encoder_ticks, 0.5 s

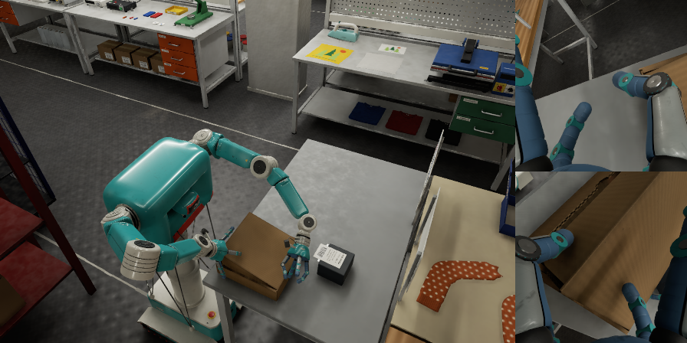R joints 115 54 -122 136 -148 18 -43, 353 -60 916, 20 61 -76, 96 5 29, 71, tips 0 -43 123, 93 0 111, 0 42 123, -96 0 109. L joints 97 16 -126 41 -144 -47 1, 624 -60 919, 11 -88 -46, -94 -23 23, 34, tips 0 24 123, 93 0 111, 0 -24 123, -96 0 109. Torso joints 398. Base. Camera 892 -790 2131, -36 66 -66, 89 46 -3
3353,2664,663,3591,366,2251,1556,71,0,-43,123,93,0,111,0,42,123,-96,0,109,3152,2230,611,2512,406,1510,2055,34,0,24,123,93,0,111,0,-24,123,-96,0,109,398,0,0,2048

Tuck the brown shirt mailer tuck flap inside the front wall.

3337,2669,680,3581,406,2255,1507,56,0,-37,123,96,0,108,0,42,123,-96,0,109,3152,2233,612,2524,408,1516,2055,34,0,24,123,96,0,109,0,-24,123,-98,0,106,399,0,0,2048
